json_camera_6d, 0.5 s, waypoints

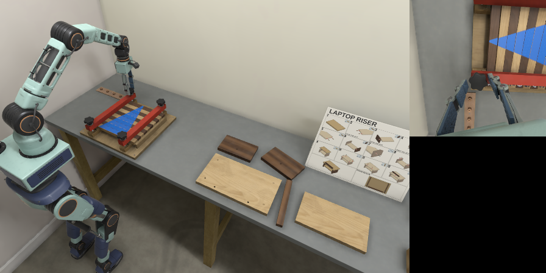R -437 -280 1554, -1 73 68, -19 67 -72, 57. Base. Camera 991, 2 -73 -68
{"arm": {"position": [-0.437, -0.280, 1.554], "rotation": [0.982, 0.133, -0.134, -0.189, 0.668, -0.720], "gripper": 0.057}, "base": [0.000, 0.000, 0.000]}

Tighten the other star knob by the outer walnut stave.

{"arm": {"position": [-0.437, -0.278, 1.555], "rotation": [0.982, 0.133, -0.135, -0.190, 0.668, -0.719], "gripper": 0.032}, "base": [0.000, 0.000, 0.000]}
